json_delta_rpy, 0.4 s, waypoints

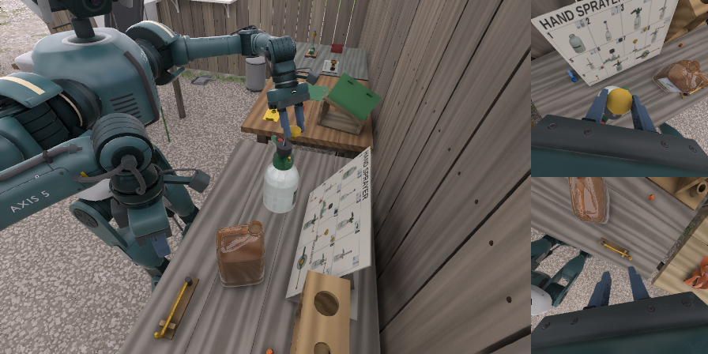R 360 -333 338, -1 0 -100, 64 -77 -1, 31. L 524 96 333, 31 -27 -91, -63 -77 1, 40. Base. Camera 594 -553 746, -16 72 -68, 97 25 3

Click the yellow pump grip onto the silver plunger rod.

{"right": {"position": {"x": 0.2, "y": -0.3, "z": 0.1}}, "left": {"position": {"x": -2.7, "y": 2.3, "z": 0.0}, "grip": 0.01}, "base": {"forward": 0.1, "left": 0.0, "turn_left": 0.0}}
